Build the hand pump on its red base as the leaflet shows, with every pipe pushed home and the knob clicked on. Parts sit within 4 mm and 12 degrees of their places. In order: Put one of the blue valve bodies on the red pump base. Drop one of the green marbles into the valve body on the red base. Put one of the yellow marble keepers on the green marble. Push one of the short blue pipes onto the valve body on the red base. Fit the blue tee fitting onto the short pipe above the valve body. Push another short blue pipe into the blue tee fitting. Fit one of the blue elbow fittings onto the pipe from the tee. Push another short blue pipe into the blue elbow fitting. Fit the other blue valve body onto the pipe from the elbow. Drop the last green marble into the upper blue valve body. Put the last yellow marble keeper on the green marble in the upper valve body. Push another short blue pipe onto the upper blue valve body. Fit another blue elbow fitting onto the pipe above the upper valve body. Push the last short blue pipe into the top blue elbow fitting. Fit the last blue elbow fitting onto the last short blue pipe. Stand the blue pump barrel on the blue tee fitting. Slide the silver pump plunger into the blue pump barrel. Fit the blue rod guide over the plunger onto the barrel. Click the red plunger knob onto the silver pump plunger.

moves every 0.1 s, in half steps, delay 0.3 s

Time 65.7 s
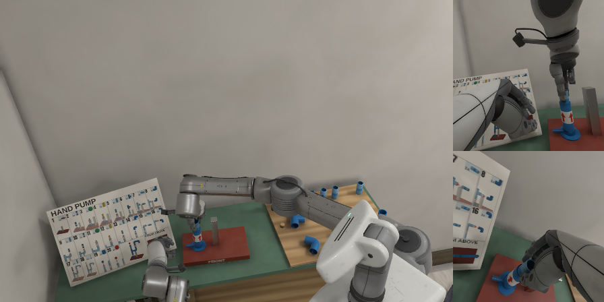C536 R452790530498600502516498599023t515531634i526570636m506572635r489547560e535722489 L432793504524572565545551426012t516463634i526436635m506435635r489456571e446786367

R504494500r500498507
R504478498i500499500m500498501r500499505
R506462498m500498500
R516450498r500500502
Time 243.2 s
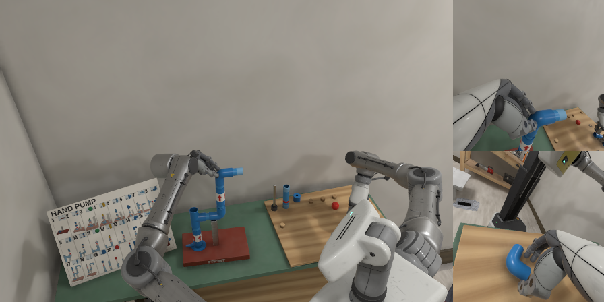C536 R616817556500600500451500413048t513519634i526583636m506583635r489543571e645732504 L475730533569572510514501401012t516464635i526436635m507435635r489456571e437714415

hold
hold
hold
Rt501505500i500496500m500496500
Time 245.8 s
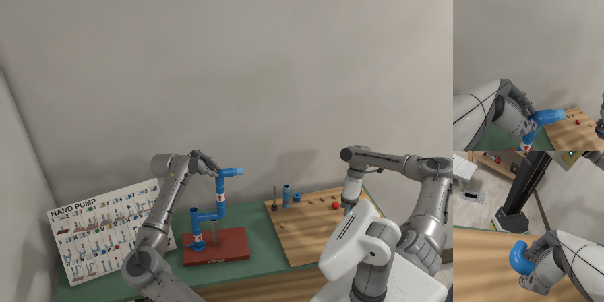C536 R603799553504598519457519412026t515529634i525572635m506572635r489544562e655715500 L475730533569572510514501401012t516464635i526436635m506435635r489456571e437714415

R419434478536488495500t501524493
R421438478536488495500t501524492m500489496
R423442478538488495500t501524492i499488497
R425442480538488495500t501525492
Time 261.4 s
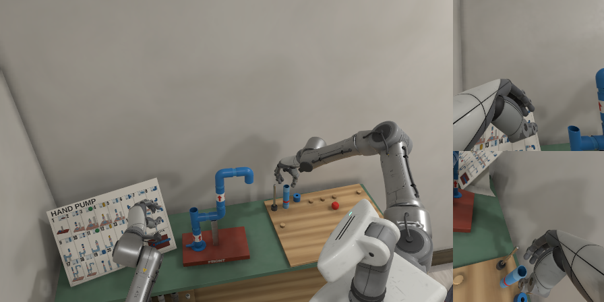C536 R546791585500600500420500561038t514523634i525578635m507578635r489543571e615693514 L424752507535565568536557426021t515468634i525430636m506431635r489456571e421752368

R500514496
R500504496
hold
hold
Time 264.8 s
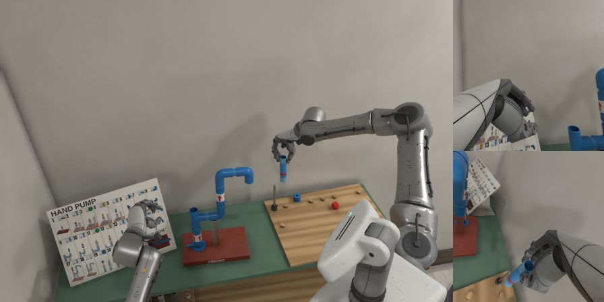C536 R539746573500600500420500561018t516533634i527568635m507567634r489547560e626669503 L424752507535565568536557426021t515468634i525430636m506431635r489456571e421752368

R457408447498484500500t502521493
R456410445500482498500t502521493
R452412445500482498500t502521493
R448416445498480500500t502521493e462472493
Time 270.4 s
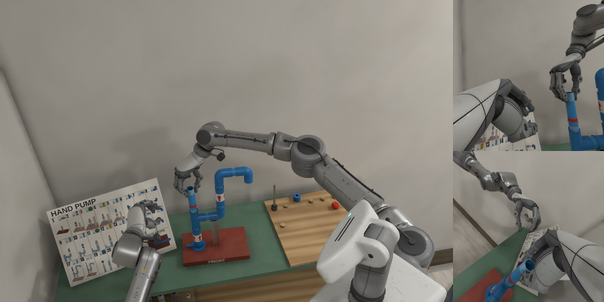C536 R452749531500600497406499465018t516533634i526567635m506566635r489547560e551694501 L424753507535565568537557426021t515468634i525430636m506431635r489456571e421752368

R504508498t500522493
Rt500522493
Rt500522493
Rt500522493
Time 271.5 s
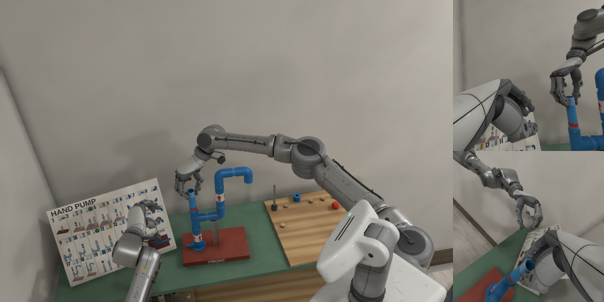C536 R453752531500600497406499465018t516533634i526567635m506566635r489547560e551695501 L424752507535565568537557426021t515468634i525430636m506431635r489456571e421752368

hold
Ri500501500m500501500
Rt500499500i500501500m500501500
Rt500497500i500503500m500504500
Rt499495500i500505500m500506501r500498504
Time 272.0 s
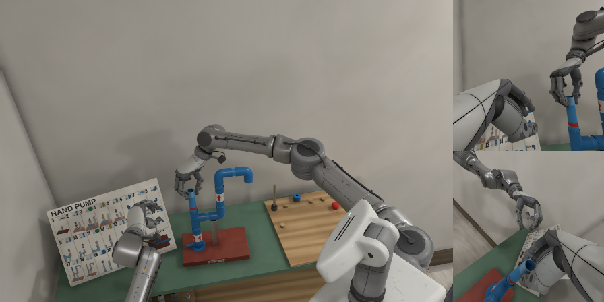C536 R452752532499600496407498464021t515531634i526569635m506567635r489547560e550696501 L424753507535565568537557426021t515468634i525430636m506431635r489456571e421752368

Rt499496500r500497507
Rt500499500r500497507
R506492498r500499506
R506476498r500500504e482488488
R506458498t500503500i500498500m500498500r500500504e480480485
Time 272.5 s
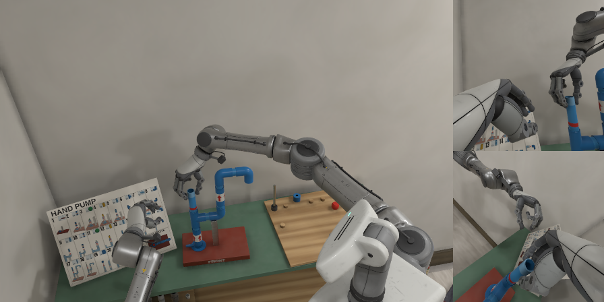C536 R452752532499600496407498464031t515526634i526574635m506573635r489544565e550696501 L424753507535565568537557426021t515468634i525430636m506431635r489456571e421752368

R506442500500502500500t500502500i499499500m500499500r500500502
R512432504500504500500t501508498i499496499m500496498r500500499
R524416511500506500500t500501500i500498500m500498500r499500500
R539408521502508500500t500504499m500498499r499500500 L504498500
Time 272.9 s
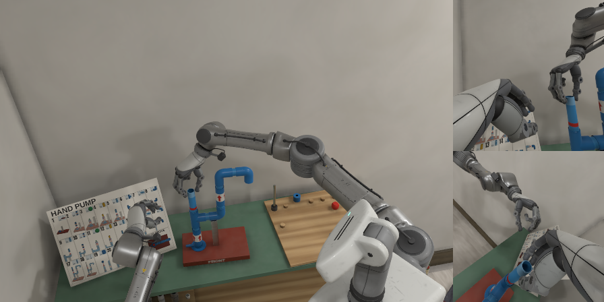C536 R453748532499600496407498464030t515527634i526574635m506573635r489544570e550692500 L424753507535565568537557426021t515468634i525430636m506431635r489456571e421752368

R561416534502510500500t500509498i500495499m500495499r500500498
R579434544500510500500t500499500i500499500m500500501r501500501e546466513
R593462553500512500500t500502500i499498500m500499500r501500500e557474522
R597484555500512498500t499494502i500502501m500503501r500500502
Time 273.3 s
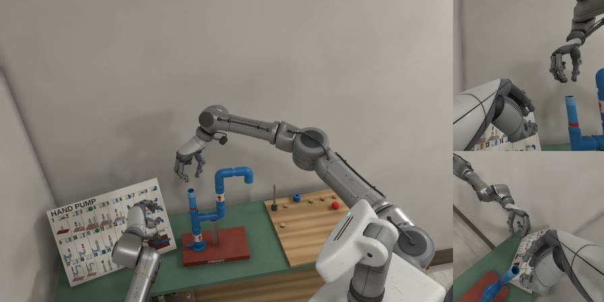C536 R458729536499600497405498469022t516532633i526571635m506570635r489544571e556682501 L424753507535565568537557426021t515468634i525430636m506431635r489456571e421752368

R598504557500512498500
R599516555500514500500
R597528555502514500500e571510522
R595538553502514500500e561512520
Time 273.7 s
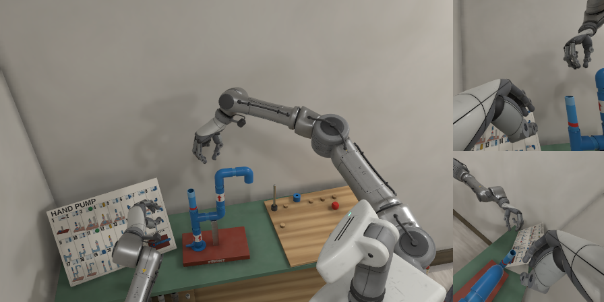C536 R474722546499600498403499476019t516534633i525569635m506569635r489544571e568678505 L424753507535565568537557426021t515468634i525430636m506431635r489456571e421752368

R589544548500514498500e554520515
R587552548500514498500e550528515
R585560546502514498500e550530513
R581562544502514500500e548532511
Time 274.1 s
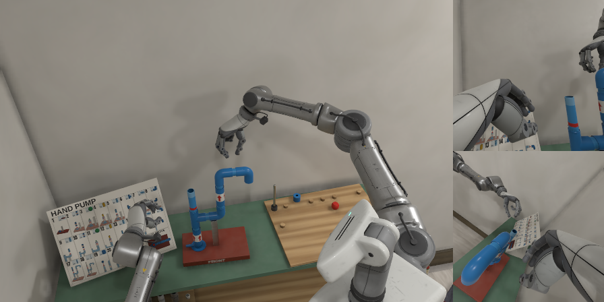C536 R496729559499600498401499487023t515531634i525570636m506571635r489544571e590680511 L424752507535565568536557426021t515468634i525430636m506431635r489456571e421752368

R577566542502512500500e540534509
R575574540502512500500e532538511
R567580536502512500500e526542511
R561584534500512500500e520548509
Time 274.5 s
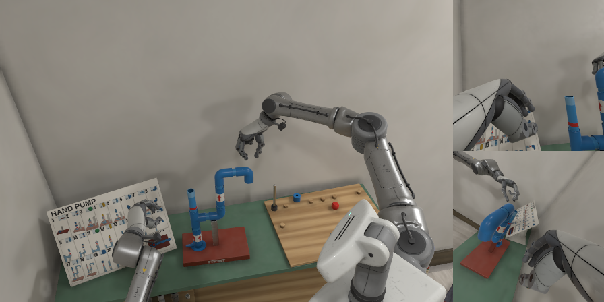C536 R513742570500600499400500497023t515531634i525570636m506571635r489544571e602685513 L424753507535565568536557426021t515468634i525430636m506431635r489456571e421752368

R555590530500512500500e512548508
R547594523502510498500
R536594517502508498500
R524588511502508500500
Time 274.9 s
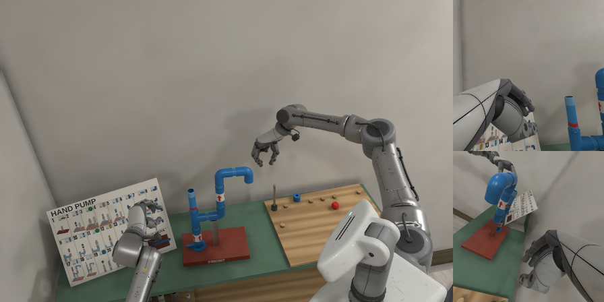C536 R527760578500600499400500506023t515531634i525570636m506571635r489544571e608694514 L424752507535565568536557426021t515468634i525430636m506431635r489456571e421752368

R514570504
R506546500e484528504
R502522496
R498506496502502500500
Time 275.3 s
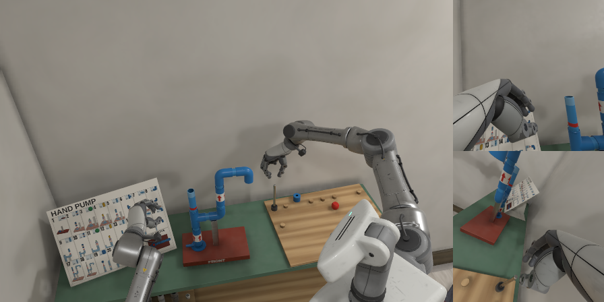C536 R533778582500600500401500512023t515531634i525570636m506571635r489544571e609702515 L424753507535565568536557426021t515468634i525430636m506431635r489456571e421752368

hold
hold
hold
hold
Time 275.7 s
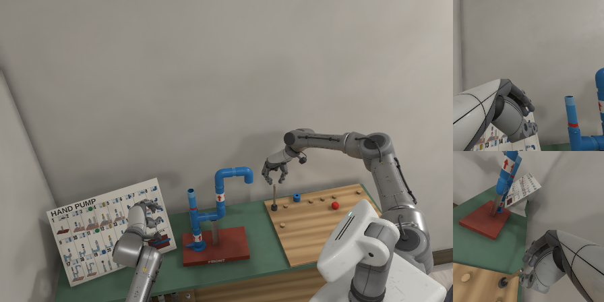C536 R534785582500600500401500513023t515531634i525570636m506571635r489544571e609705516 L424753507535565568536557426021t515468634i525430636m506431635r489456571e421752368

hold
hold
R498496496
R496496496
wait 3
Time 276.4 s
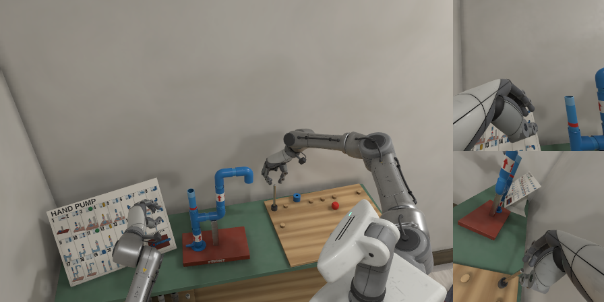C536 R533784582500600501401500513023t515531634i525570636m506571635r489544571e609704516 L424752507535565568536557426021t515468634i525430636m506431635r489456571e421752368

R498506496498498500500
R496514494
R498524494
R500526496
R502526496
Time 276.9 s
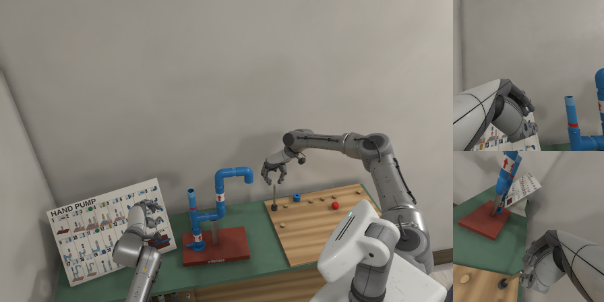C536 R533785582500600500401500512023t515531634i525570636m506571635r489544571e608705516 L424752507535565568536557426021t515468634i525430636m506431635r489456571e421752368

R500520496
R500512496
hold
hold
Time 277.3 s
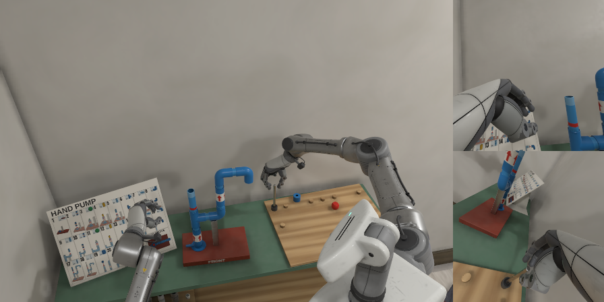C536 R533792582500600499401500512023t515531634i525570636m506571635r489544571e607710516 L424753507535565568536557426021t515468634i525430636m506431635r489456571e421752368

R500498496
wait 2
Rt501504500i500496500m500497500
Rt501506500i500495500m500496500
Ri500494500m500495500
Rt501505500i500494500m500495500
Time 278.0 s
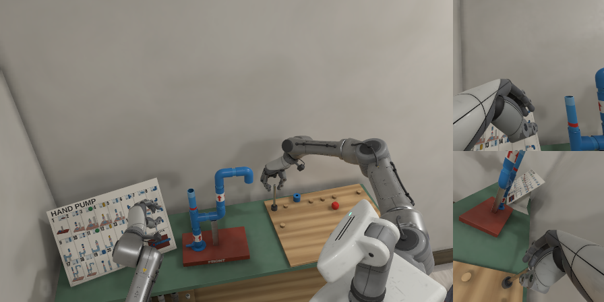C536 R532793582500600500401500512023t515531634i525570636m506571635r489544571e606710516 L424753507535565568536557426021t515468634i525430636m506431635r489456571e421752368

Rt501504500i500494500m500495500
Rt501504500i500494500m500495500
Rt501504500i500494500m500495500
Rt501504500i500494500m500495500
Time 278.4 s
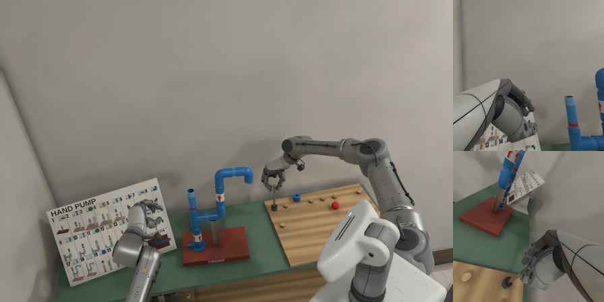C536 R532793582500600500401500512010t516538634i526563636m506565635r489544571e606710516 L424753507535565568536557426021t515468634i525430636m506431635r489456571e421752368

Rt500501500i500498500m500499500
Rt500505498i499498498m500499498r500500498
Rm500499498r500500497
Rt501507498i500497499m500496499r500500497
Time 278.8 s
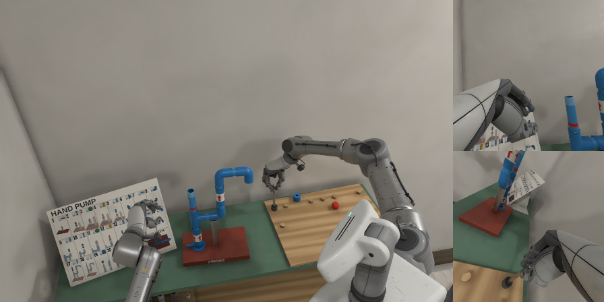C536 R532793582500600500401500512002t517540635i526557636m506560636r489544571e606710516 L424753507535565568536557426021t515468634i525430636m506431635r489456571e421752368

R502490498t500504499i500497500r500500497
R502478498t500504499r500500497
R500466496t500504499m500496498r500501497
R500462496t500505499
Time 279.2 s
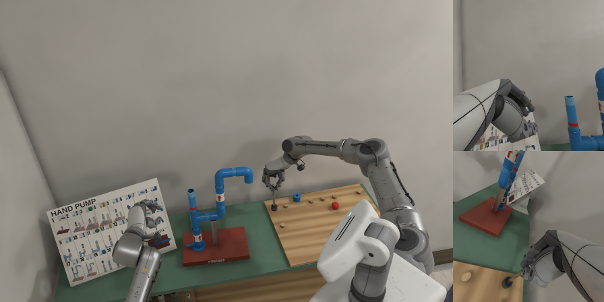C536 R532793582500600500401500512000t517542634i526556635m507561635r489544569e607710516 L424753507535565568536557426021t515468634i525430636m506431635r489456571e421752368

R498454496e492478500
R496440494500498500500e494470498
R490420490e494464500
R484402486500496500500e494456496
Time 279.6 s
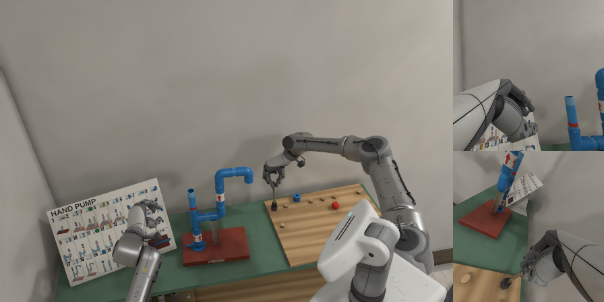C536 R532786582500600500401500512000t517541634i526555635m507560635r489545565e608706516 L424752507535565568536557426021t515468634i525430636m506431635r489456571e421752368

R475392479500496500500e488452496
R467392477500496500500e482450492
R459396471500496500500e474456495
R453398469500494500500e470458493
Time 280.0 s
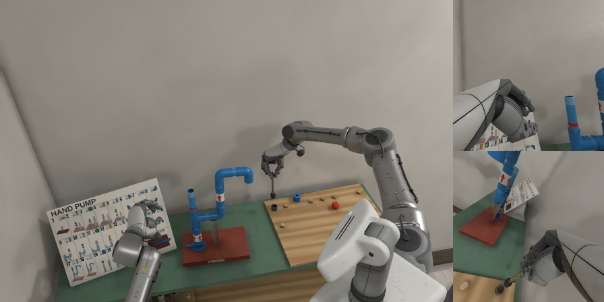C536 R530772581500600500401500511000t517541635i526555636m507560635r489545565e609698515 L424753507535565568536557426021t515468634i525430636m506431635r489456571e421752368

R449402465500494500500e464460493
R445404462500494500500e458460491
R441408458500494500500
R439410458500494500500t500505498i500500499
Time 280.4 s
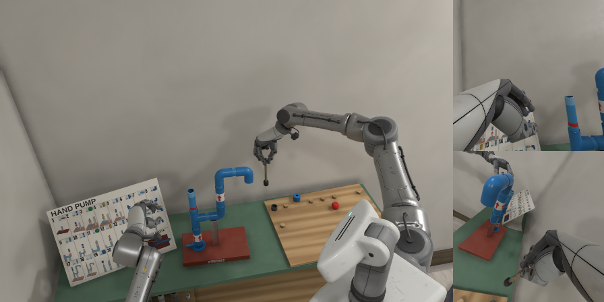C536 R521748575500600500400500507000t517542635i526555636m507560635r489545565e606685513 L424752507535565568536557426021t515468634i525430636m506431635r489456571e421752368

R435416456498494500500
R433418456500494500500e438468484
R431422452500494500500e434468482
R429424450500496500500e430472482
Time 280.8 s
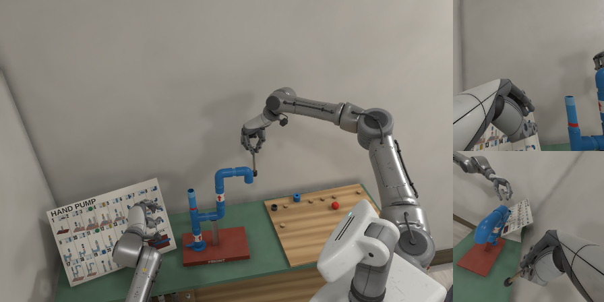C536 R508729567500600500400500502000t517542634i526556635m507560635r489545565e598677510 L424753507535565568536557426021t515468634i525430636m506431635r489456571e421752368

R425428448500496500500e425478480
R423432448500494500500e419480474
R419440446500494500500e413484470
R417446446502494502500e411486468
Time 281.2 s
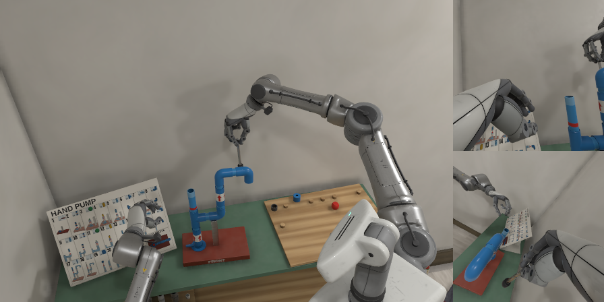C536 R493713557500600500400500499000t517542634i526556635m507560636r489545565e585669506 L424753507535565568536557426021t515468634i525430636m506431635r489456571e421752368

R416454444502494502500
R412464440
R412488440500496500500
R416516442500496500500t500505499m500495498
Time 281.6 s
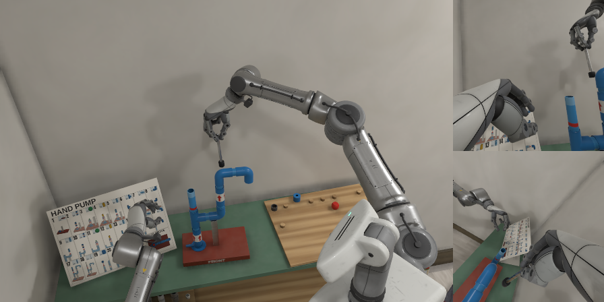C536 R476701546500600500400500494000t517542634i526556635m507560636r489545565e569665499 L424753507535565568537557426021t515468634i525430636m506431635r489456571e421752368

R433544454t500505499i499498500e439526478
R459562471500498502500t500505499r500500499e470526495
R484560484t500505498
R500546494502498502500
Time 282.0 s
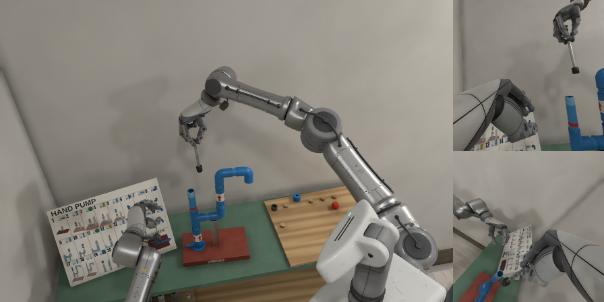C536 R459699535500600500400500492000t517542634i526556635m507560636r489545565e555667493 L424753507535565568537557426021t515468634i525430636m506431635r489456571e421752368

R506526498
R506512498
hold
hold
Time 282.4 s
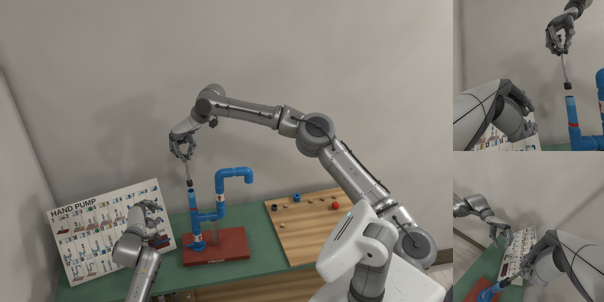C536 R452712531500600500400500490000t517542634i526556635m507560636r489545564e554671495 L424753507535565568536557426021t515468634i525430636m506431635r489456571e421752368

hold
R504498498
hold
hold
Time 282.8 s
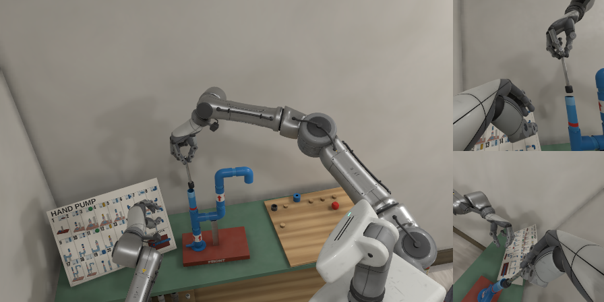C536 R452713531500600500400500490000t517541634i526555635m507560635r489545564e555671495 L424753507535565568537557426021t515468634i525430636m506431635r489456571e421752368

Rt500506499i500499500
hold
R508498498
R510498498
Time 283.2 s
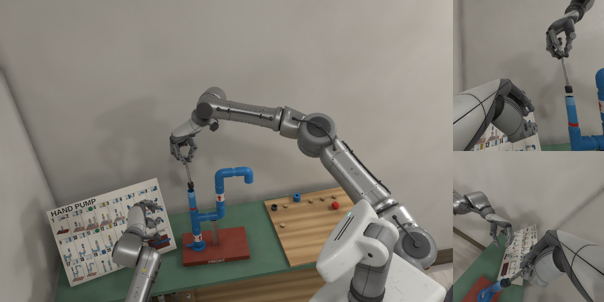C536 R452713531500600500400500490000t517541634i526555635m507560635r489545564e555671495 L424753507535565568537557426021t515468634i525430636m506431635r489456571e421752368

hold
hold
hold
R504502494
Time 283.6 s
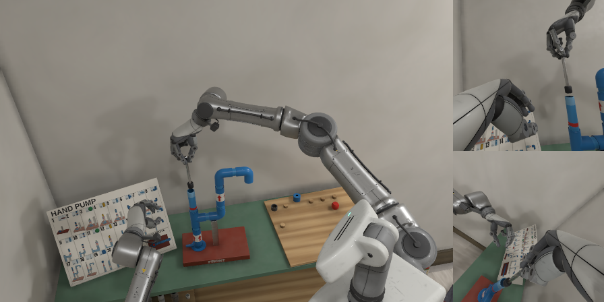C536 R453713532500600500400500490000t517542635i526556636m507560636r489545564e556671496 L424753507535565568537557426021t515468634i525430636m506431635r489456571e421752368

R502506492
R502506492
R504504494
R504502496
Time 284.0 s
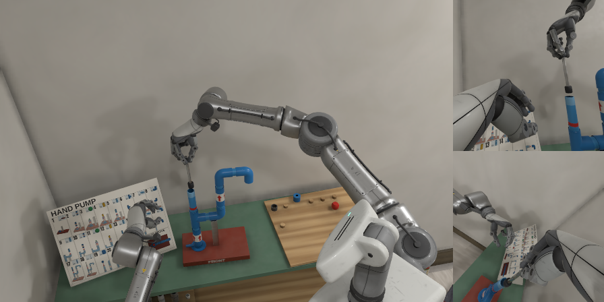C536 R453714531500600500400500490000t517542635i526556636m507560636r489545564e556671496 L424753507535565568537557426021t515468634i525430636m506431635r489456571e421752368

R504500496
hold
hold
hold
